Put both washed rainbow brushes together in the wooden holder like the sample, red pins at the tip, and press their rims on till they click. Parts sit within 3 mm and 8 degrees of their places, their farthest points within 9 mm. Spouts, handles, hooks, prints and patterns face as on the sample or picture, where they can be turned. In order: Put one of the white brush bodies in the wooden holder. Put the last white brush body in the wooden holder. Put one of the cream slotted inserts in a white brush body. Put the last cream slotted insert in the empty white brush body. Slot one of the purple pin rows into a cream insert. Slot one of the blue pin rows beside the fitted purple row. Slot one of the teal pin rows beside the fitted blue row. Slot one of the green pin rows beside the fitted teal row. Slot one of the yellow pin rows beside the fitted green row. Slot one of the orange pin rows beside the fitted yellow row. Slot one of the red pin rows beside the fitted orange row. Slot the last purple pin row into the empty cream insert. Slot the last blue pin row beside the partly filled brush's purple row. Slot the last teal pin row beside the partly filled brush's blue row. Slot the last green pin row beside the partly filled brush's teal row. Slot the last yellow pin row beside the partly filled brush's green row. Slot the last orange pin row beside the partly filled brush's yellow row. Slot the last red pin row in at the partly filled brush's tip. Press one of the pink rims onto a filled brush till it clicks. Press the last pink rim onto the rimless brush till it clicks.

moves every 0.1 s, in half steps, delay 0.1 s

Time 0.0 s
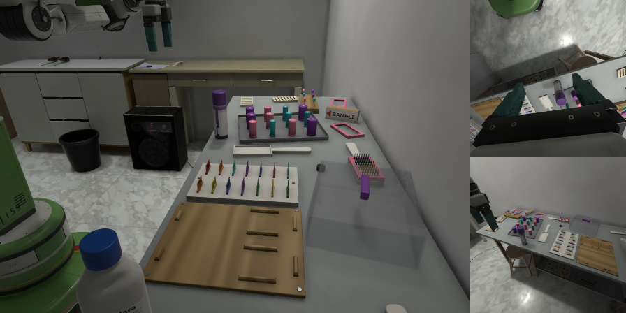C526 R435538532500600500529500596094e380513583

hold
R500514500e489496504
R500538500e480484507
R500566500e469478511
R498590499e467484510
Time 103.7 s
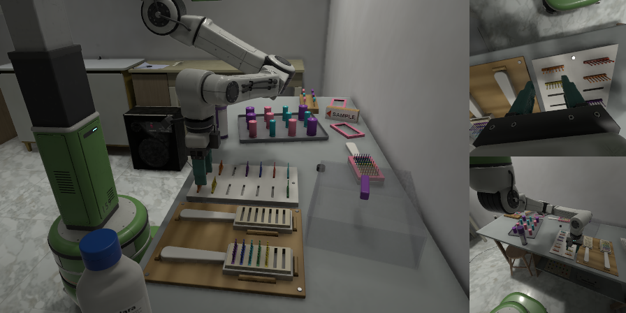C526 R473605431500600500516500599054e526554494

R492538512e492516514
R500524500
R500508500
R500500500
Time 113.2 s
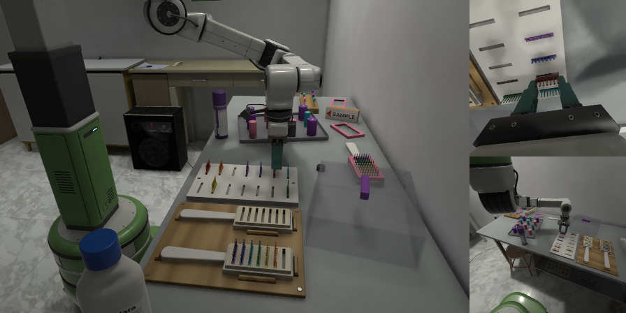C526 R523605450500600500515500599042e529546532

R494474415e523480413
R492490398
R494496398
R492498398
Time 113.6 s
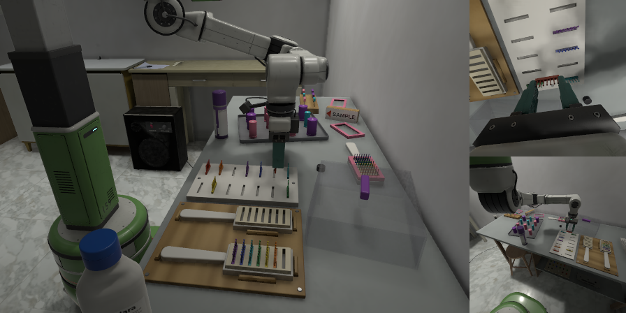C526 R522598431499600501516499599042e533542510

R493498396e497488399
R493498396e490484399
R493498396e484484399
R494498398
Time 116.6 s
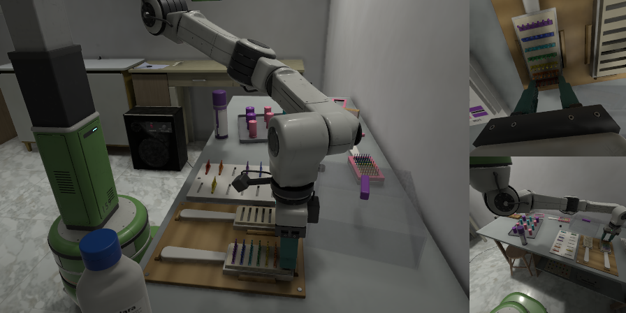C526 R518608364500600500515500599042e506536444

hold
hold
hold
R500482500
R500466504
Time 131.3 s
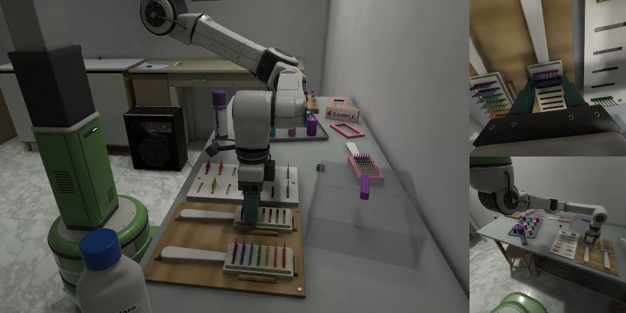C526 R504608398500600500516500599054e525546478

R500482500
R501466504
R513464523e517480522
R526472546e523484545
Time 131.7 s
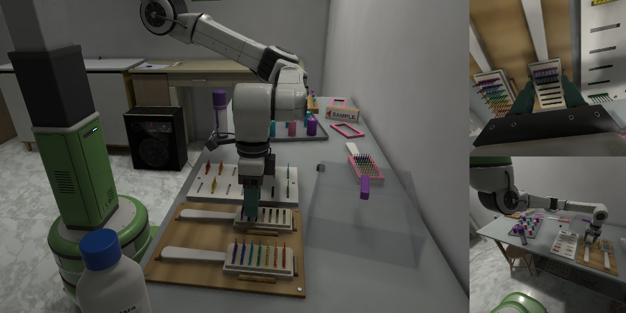C526 R504604399500600500516500599054e526545478

R540486566e526492571
R548498583
R550502590
R550504590
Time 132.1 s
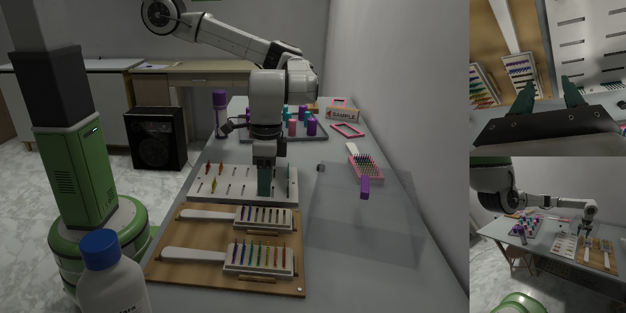C526 R513601414500600500515500599054e531543492

R551504590e508500595
R552504589e504496597
R552504589e499494594
R550506588e495492589
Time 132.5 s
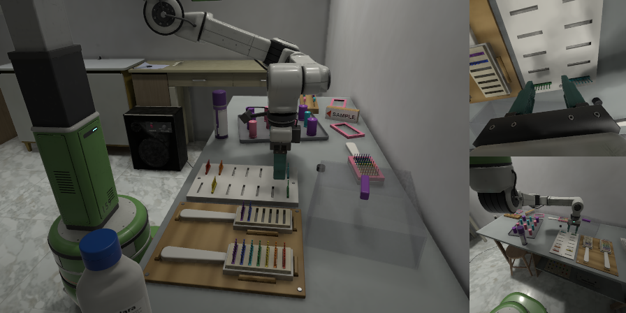C526 R524602433500600500516500599054e532544513

R543514576
R533524560
R519534534
R506538511
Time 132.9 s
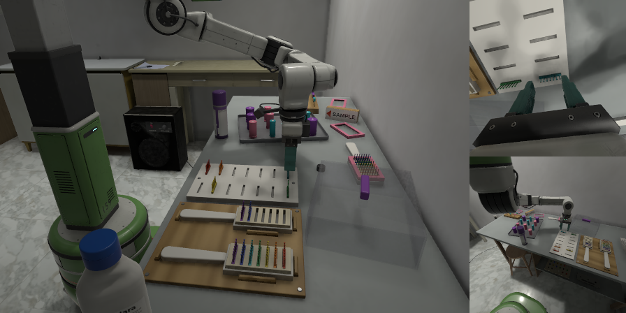C526 R532606448500600500515500599054e530544530

R500526500
hold
hold
hold
R500498500499500498485
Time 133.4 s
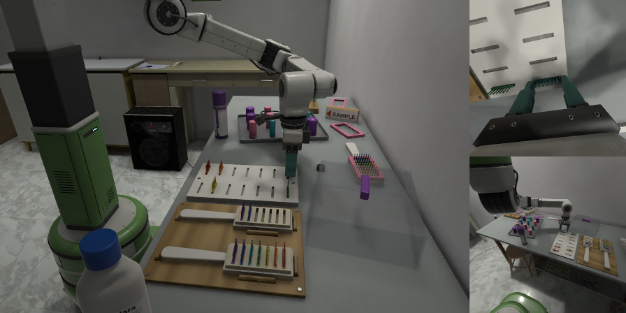C526 R533611449500600500516500599054e529547531

hold
R500500500500500500500
hold
hold
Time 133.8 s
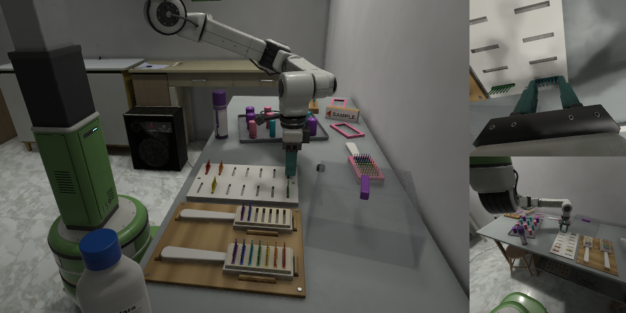C526 R533611449500600500516500599042e529546531

hold
R500500500500500500496
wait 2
R500486500
R499468498
R495448491
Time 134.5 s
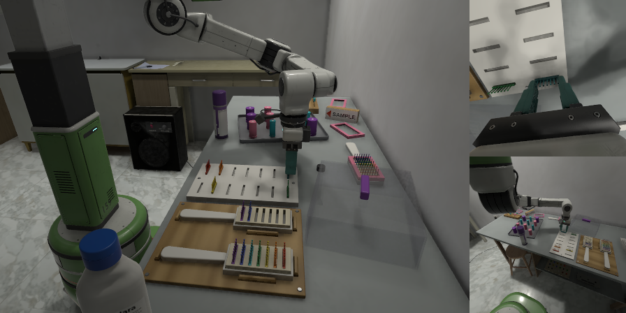C526 R533608449500600500516500599042e529545531

R487438477e518468479
R472452448e520474446
R459472417e517488415
R451488403e509500398
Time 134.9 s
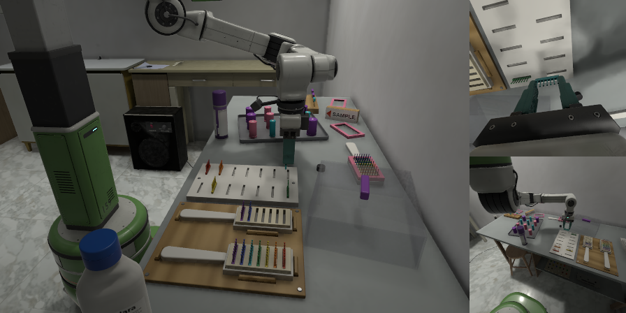C526 R527598438500600500516500599042e533541520

R451494403e502502397
R449498402e498498396
R449498402
R450496401
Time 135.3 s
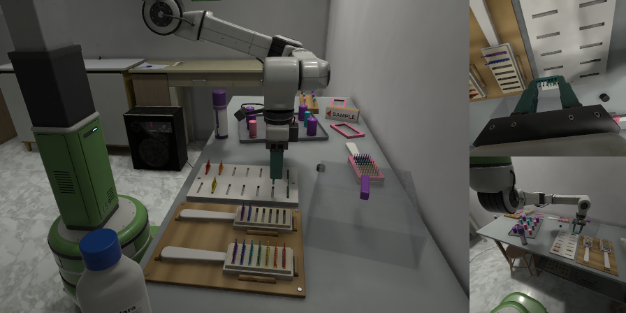C526 R518597419500600500516500599042e533540503

R452498405
R457508418
R467520435e478502436
R482532464
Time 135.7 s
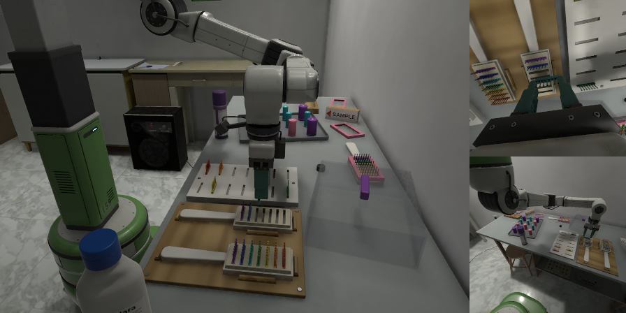C526 R508598401500600500516500599042e529541482

R493534488
R500522500
hold
hold
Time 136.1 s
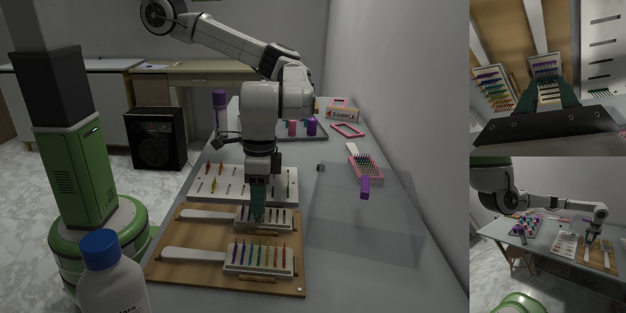C526 R507604398500600500516500599042e526543478

hold
R500502500
R500504500
R500508500
R500510500
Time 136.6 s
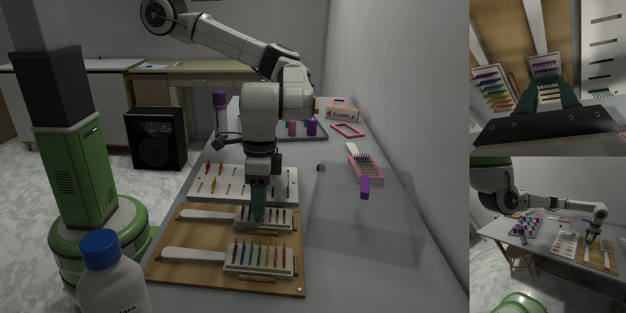C526 R507604398500600500516500599042e526543478

hold
hold
hold
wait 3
R500510500501500502512
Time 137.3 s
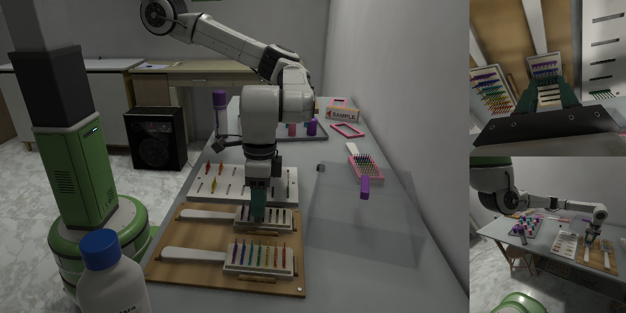C526 R507606398500600500516500599042e526544478

R500518500
R500514500500500500500
hold
hold
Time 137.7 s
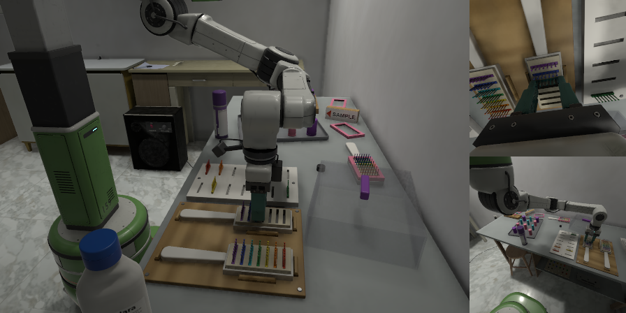C526 R507608398499600500516500599045e525545478

hold
hold
hold
hold
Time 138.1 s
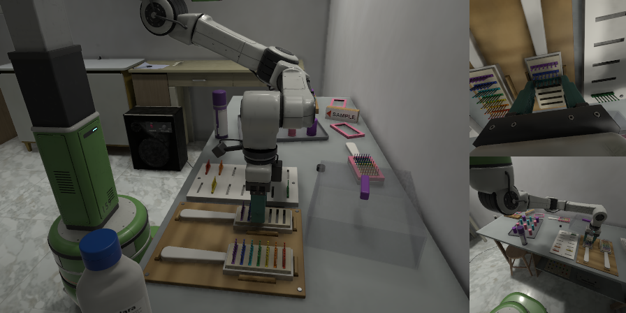C526 R507608398499600500516500599054e526545478

hold
hold
hold
hold
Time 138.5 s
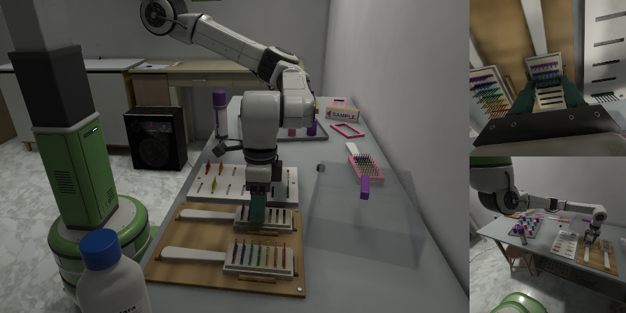C526 R507608398499600500516500599054e526545478

hold
R500482500
R501466504
R516464520
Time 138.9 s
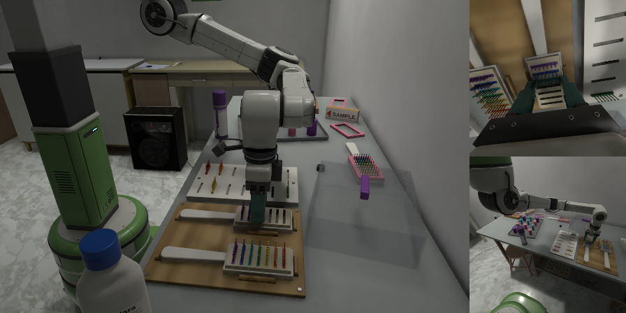C526 R507607398499600500516500599054e526545478

R532476539e522482541
R548488559
R557498573
R562506581
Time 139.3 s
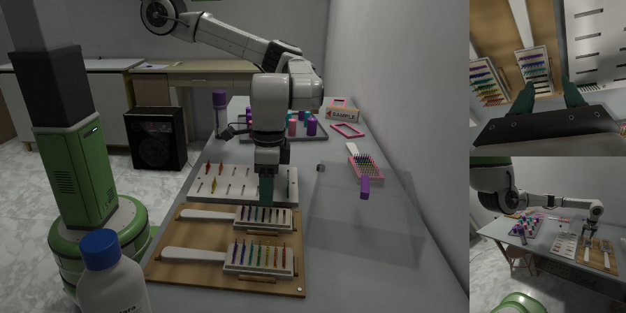C526 R513601405500600500516500599054e530542486

R562510580
R553518568e507504570
R540526551e502504552
R521534528e498510529
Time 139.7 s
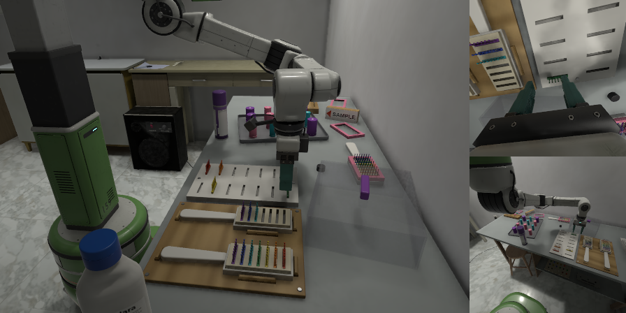C526 R526604421499600500516500599054e532543504

R508538510
R501526502
R499508498499500498500
hold
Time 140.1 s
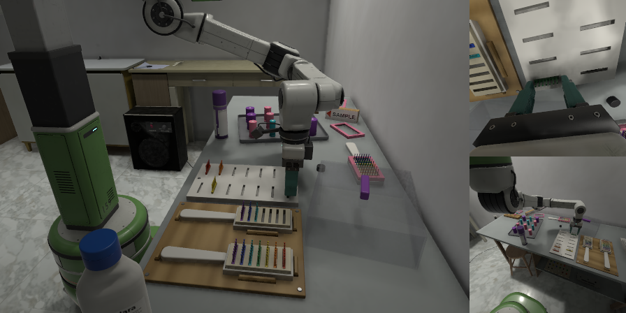C526 R529611425499600500516500599054e532546508

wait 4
R500498500
hold
hold
hold
R500498500500500500485
hold
hold
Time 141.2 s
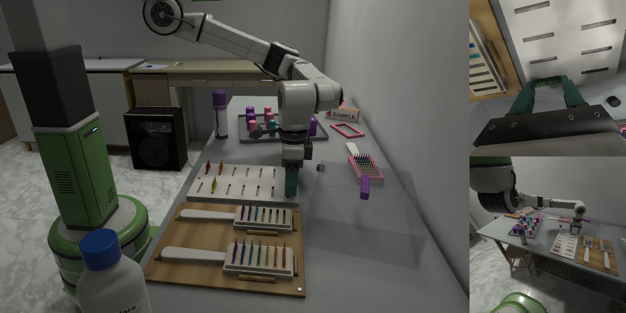C526 R529611425500600500516500599054e532546508

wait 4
R500500500500500500496
hold
hold
hold
R498484501
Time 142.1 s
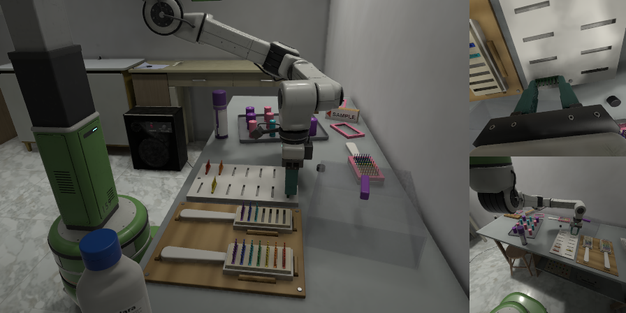C526 R529611425500600500516500599042e532546508

R497468499
R495448491
R486438480
R469450450e505472445
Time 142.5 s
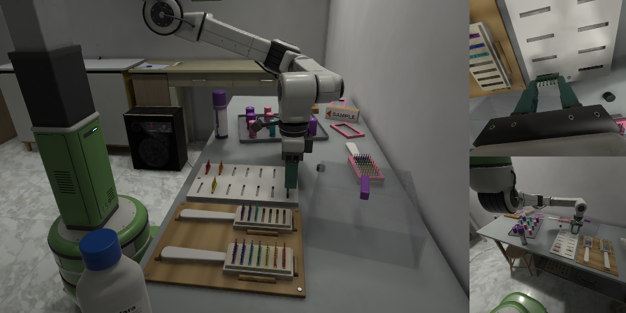C526 R529604424500600500516500599042e533543507

R450472423e497480416
R441486409e487490402
R443494410e480496405
R450506423e477502421
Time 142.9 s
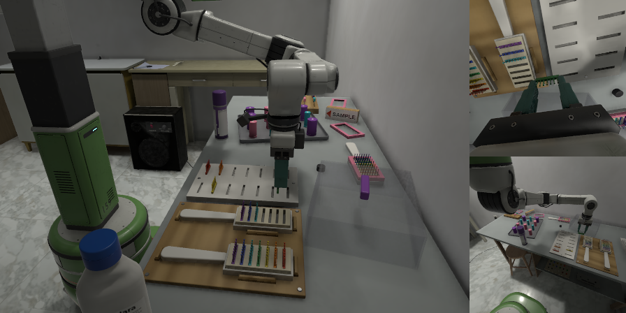C526 R518597408500600500516500599042e531539486

R460520438e476506436
R477530466
R491534488
R500522500
